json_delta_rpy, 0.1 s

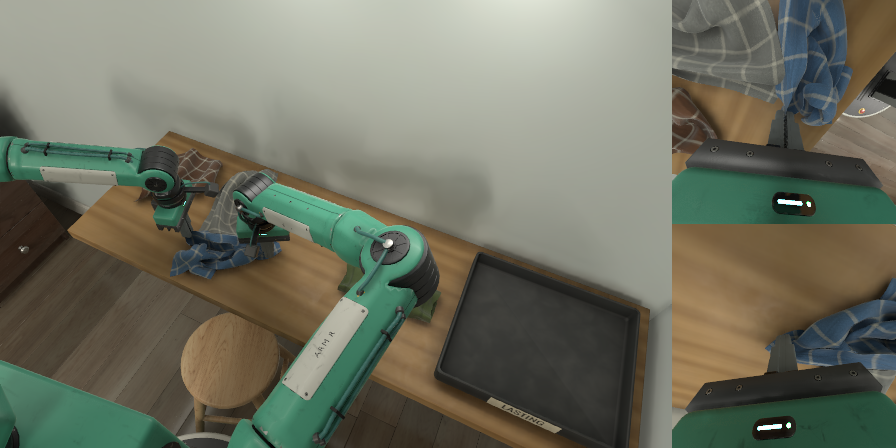R 602 -59 15, 1 0 -100, -38 92 -1, 0. L 575 133 52, 1 -1 -100, -99 -17 0, 3. Base. Camera 85 -393 927, 57 18 -80, 31 -95 0

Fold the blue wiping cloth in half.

{"left": {"position": {"x": 0.2, "y": 2.5, "z": 1.5}, "rotation": {"roll": -0.1, "pitch": 0.0, "yaw": -1.2}, "grip": 0.01}}
